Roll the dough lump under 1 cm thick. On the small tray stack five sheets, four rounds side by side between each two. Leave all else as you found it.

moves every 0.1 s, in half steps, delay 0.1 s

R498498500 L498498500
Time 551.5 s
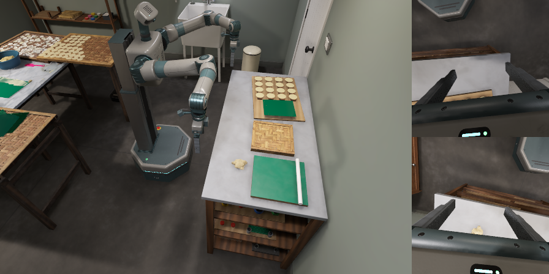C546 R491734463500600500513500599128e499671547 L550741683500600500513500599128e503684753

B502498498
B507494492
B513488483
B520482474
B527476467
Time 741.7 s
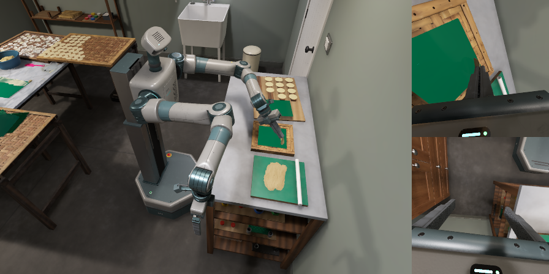C546 R496734361500600500526500597128e515669444 L609763499558574466564433462002e556713606

L467538520
L480526513
L489512507502500500512
hold
hold
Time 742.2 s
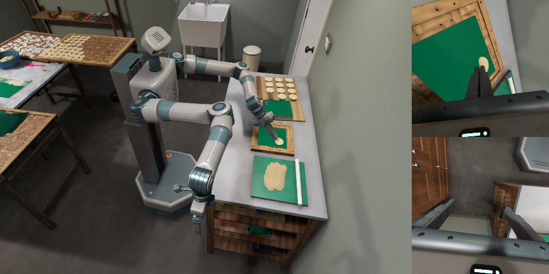C546 R496734361500600500526500597128e515670444 L605769501557575466564433462014e556717609

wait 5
L497498504
L497498506
hold
hold
hold
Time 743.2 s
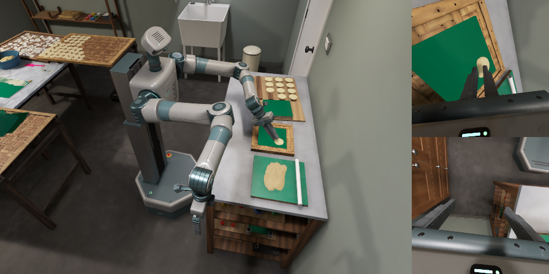C546 R496734361500600500526500597128e515670444 L605769502557575466564434462014e556717609

L493484505e502486502
L488468512
L483448538500498500500
L480440570500494500500
L488452611500490502500
L496474641500486502500
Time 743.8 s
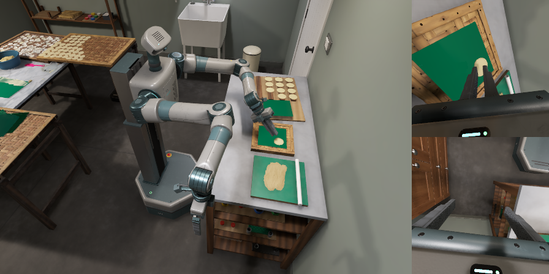C546 R496734361500600500526500597128e515669444 L602761509558575467565433463014e555711618

L506492660501484504500
L507500665501484504500e462488628
L509500667501484504500
L507500667502484502500
L507500667502484502500
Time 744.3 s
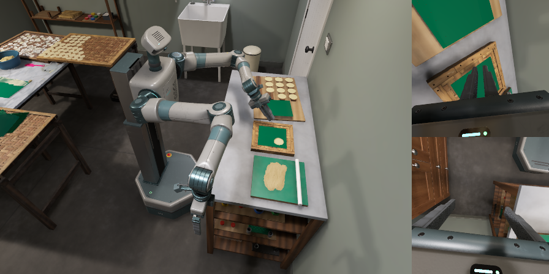C546 R496734361500600500526500597128e515669444 L604760538559576473570435469014e550709640

L507500667502484502500
L507500669501484504500
L507502667501484504500
L507500667501484504500e421480600
L507500665502484502500e418480594
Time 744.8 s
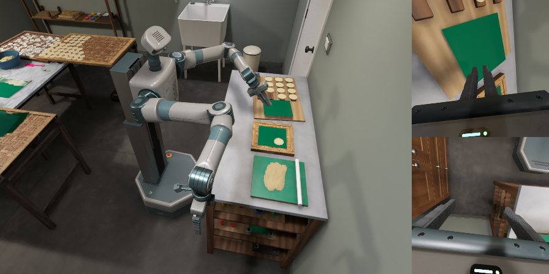C546 R496734361500600500526500597128e515669444 L606760576560578481574437478014e532706670

L507500667502484502500e417478585
L505500666502484502500
L507500667501482504500
L507500665501482504503
L509506655502484502500
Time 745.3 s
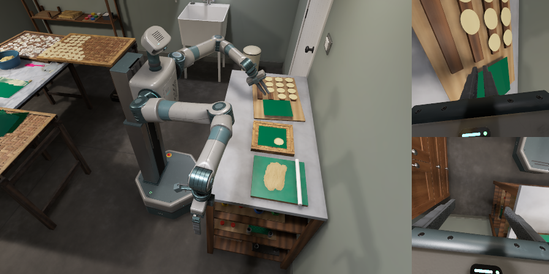C546 R496734361500600500526500597128e515669444 L608761611560579489578439486014e514702687

L511516639502486502500
L511526596
L513530554
L509524519
hold
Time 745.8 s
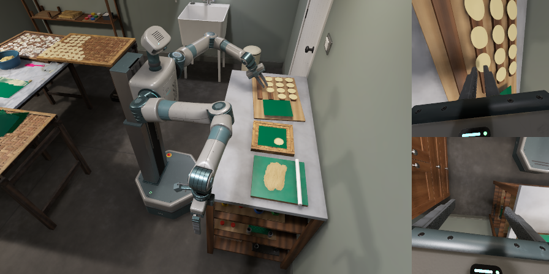C546 R496734362500600500526500597128e515669444 L611765633560580494580440492017e506702692

L500502500500498500500
hold
hold
hold
hold
